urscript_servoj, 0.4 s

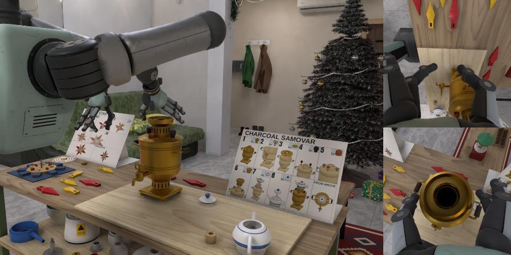R joints 110 25 -103 110 -61 -21 -122, 621 -9 334, 60 23 -76, 41 -91 5, 118, tips 0 -69 145, 23 87 140, 0 67 147, -23 88 140. L joints 126 35 -130 107 -65 23 -27, 525 224 280, 0 -1 -100, 100 -5 0, 40, tips 0 30 145, 23 -100 131, 0 -28 146, -23 -100 131. Torso joints 789. Base. Camera -381 -818 536, 82 54 -19, 55 -83 1
servoj([1.9116, 0.4404, -1.8031, 1.9175, -1.0659, -0.3716, -2.1362]) # right
rq_move(17) # right
set_thumb([0.000, -0.069, 0.145]) # right
set_index([0.023, 0.087, 0.140]) # right
set_middle([0.000, 0.067, 0.147]) # right
set_ring([-0.023, 0.088, 0.140]) # right
servoj([2.1981, 0.6167, -2.2608, 1.8621, -1.1386, 0.3983, -0.4669]) # left
rq_move(175) # left
set_thumb([0.000, 0.030, 0.145]) # left
set_index([0.023, -0.100, 0.131]) # left
set_middle([0.000, -0.028, 0.146]) # left
set_ring([-0.023, -0.100, 0.131]) # left
set_torso([0.789])
set_base([0.000, 0.000, 0.0000])

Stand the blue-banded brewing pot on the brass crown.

servoj([1.9654, 0.4451, -1.7620, 1.9101, -1.1143, -0.3035, -2.1247]) # right
rq_move(13) # right
set_thumb([0.000, -0.070, 0.145]) # right
set_index([0.023, 0.102, 0.129]) # right
set_middle([0.000, 0.068, 0.147]) # right
set_ring([-0.023, 0.103, 0.130]) # right
servoj([2.1978, 0.6165, -2.2610, 1.8613, -1.1384, 0.3985, -0.4674]) # left
rq_move(176) # left
set_thumb([0.000, 0.029, 0.145]) # left
set_index([0.023, -0.103, 0.129]) # left
set_middle([0.000, -0.027, 0.146]) # left
set_ring([-0.023, -0.103, 0.129]) # left
set_base([0.000, 0.000, -0.0003])
